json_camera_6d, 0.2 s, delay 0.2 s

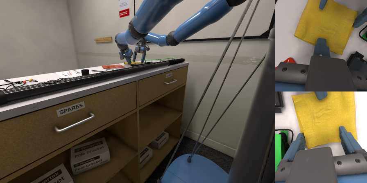R 3 -269 1105, -23 96 16, -77 -28 57, 84. L -67 -243 1046, 24 55 80, 91 15 -38, 0. Camera 1041, -2 -94 -34
{"right": {"position": [0.003, -0.269, 1.105], "rotation": [-0.589, -0.006, -0.808, -0.774, -0.283, 0.566], "gripper": 0.084}, "left": {"position": [-0.067, -0.243, 1.046], "rotation": [0.328, -0.824, 0.462, 0.914, 0.153, -0.377], "gripper": 0.000}}

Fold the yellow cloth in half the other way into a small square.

{"right": {"position": [0.003, -0.265, 1.107], "rotation": [-0.586, -0.007, -0.810, -0.775, -0.286, 0.563], "gripper": 0.084}, "left": {"position": [-0.071, -0.238, 1.043], "rotation": [0.328, -0.823, 0.464, 0.914, 0.152, -0.377], "gripper": 0.000}}
